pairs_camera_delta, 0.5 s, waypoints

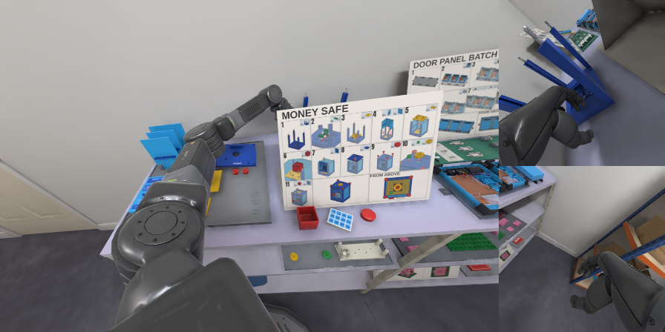R 606 273 95, 15 73 66, 98 -1 -20, 44, tips 15 17 124, 23 76 125, 6 77 125, -10 40 66, -22 39 60. L 221 -134 734, 22 65 72, -97 16 16, 47, tips 15 -16 124, 24 -78 125, 6 -78 125, -10 -40 66, -22 -39 59. Base. Head 55 38. Camera 477, -13 -72 -68

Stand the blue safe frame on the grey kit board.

R: position x=+0 y=+0 z=+0 thumb thumb_x=+0 thumb_y=+0 thumb_z=+0 index index_x=+0 index_y=+0 index_z=+0 middle middle_x=+0 middle_y=+0 middle_z=+0 ring ring_x=+0 ring_y=+0 ring_z=+0 little little_x=+0 little_y=+0 little_z=+0 | L: position x=+36 y=-1 z=-4 rotation rx=+0.1 ry=+0.0 rz=+0.0 grip=+1 thumb thumb_x=+0 thumb_y=+0 thumb_z=+0 index index_x=+0 index_y=+0 index_z=+0 ring ring_x=+0 ring_y=+0 ring_z=+0 little little_x=+0 little_y=+0 little_z=+0 | base forward=+0 left=+0 turn_left=+0.0 | head pan=-0.1 tilt=+0.0
